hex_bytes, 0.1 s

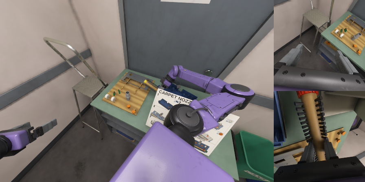R 182 575 502, -49 86 -16, -29 -33 -90, 29. L -406 381 145, -11 67 74, 99 0 15, 94. Base. Head -49 49. Camera 708, 0 75 66, 100 0 0

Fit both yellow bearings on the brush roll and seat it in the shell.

8B778A7CC88788588EFFF800800800800800800000800800800800800
